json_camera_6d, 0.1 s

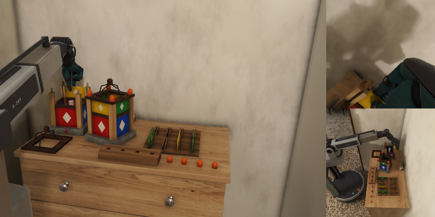R -414 -95 1370, -3 95 32, 6 -32 95, 0, tips 15 39 122, 24 54 121, 6 54 123, -7 28 64, -17 31 56. Base. Camera 1492, 3 -95 -33
{"arm": {"position": [-0.414, -0.095, 1.370], "rotation": [-0.998, -0.048, 0.049, 0.062, -0.315, 0.947], "gripper": 0.000, "thumb": [0.015, 0.039, 0.122], "index": [0.024, 0.054, 0.121], "middle": [0.006, 0.054, 0.123], "ring": [-0.007, 0.028, 0.064], "little": [-0.017, 0.031, 0.056]}, "base": [0.000, 0.000, 0.000]}

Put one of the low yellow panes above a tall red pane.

{"arm": {"position": [-0.414, -0.093, 1.370], "rotation": [-0.998, -0.048, 0.049, 0.062, -0.315, 0.947], "gripper": 0.003, "thumb": [0.015, 0.038, 0.122], "index": [0.024, 0.056, 0.121], "middle": [0.006, 0.056, 0.123], "ring": [-0.007, 0.029, 0.064], "little": [-0.017, 0.031, 0.057]}, "base": [0.000, 0.000, 0.000]}
